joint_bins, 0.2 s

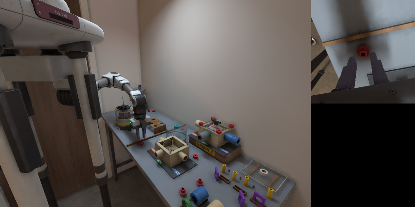R joints 3 95 102 139 96 78 -2, 343 -297 56, 0 0 -100, 65 -76 0, 26. Torso joints 672. Base. Camera -359 -486 491, 94 13 -31, 13 -99 -2

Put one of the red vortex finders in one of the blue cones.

130 124 136 126 136 125 127 61 128 128 128 128
